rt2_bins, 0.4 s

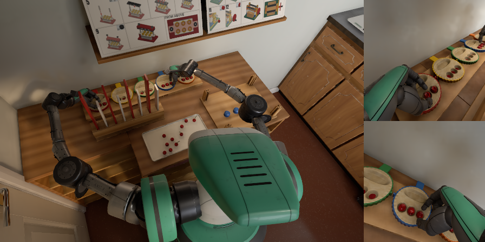R 728 7 52, -2 14 -99, 99 11 0, 10, tips 15 30 124, 16 65 126, 7 45 64, -10 42 57, -22 41 52. L 648 405 54, -12 -55 -82, -98 20 0, 11, tips 15 -28 124, 16 -64 126, 7 -45 65, -10 -41 58, -22 -41 53. Base. Camera -6 211 923, 47 -20 -86, -24 -97 9

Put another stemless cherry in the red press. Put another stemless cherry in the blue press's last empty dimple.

0 115 126 132 128 128 128 219 128 127 128 128 128 128 127 128 133 128 127 133 128 127 132 114 130 133 133 146 128 218 128 128 128 128 128 128 127 128 131 128 129 131 128 130 132 128 128 128
